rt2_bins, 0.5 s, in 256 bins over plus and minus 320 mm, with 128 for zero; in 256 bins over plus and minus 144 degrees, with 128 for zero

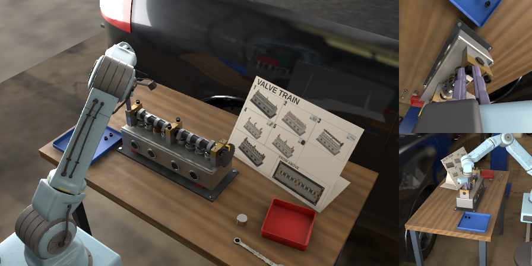R 573 198 194, 1 -1 -100, 67 75 0, 12. Base. Camera -224 -666 1030, 63 44 -64, 57 -82 0

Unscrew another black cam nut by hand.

0 128 128 128 128 128 128 160 128 128 128
